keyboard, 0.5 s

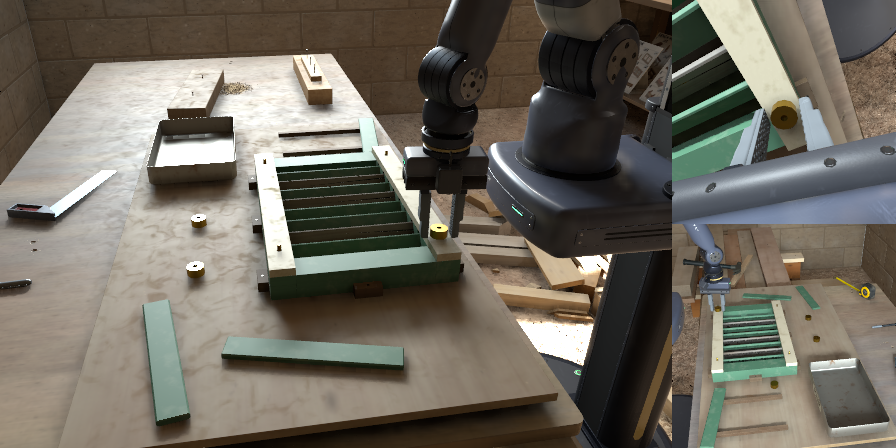R 151 427 761, 1 100 1, 100 -1 2, 33. Base. Camera 520, 0 48 88, 100 0 0

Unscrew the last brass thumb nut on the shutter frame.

> d1 e19
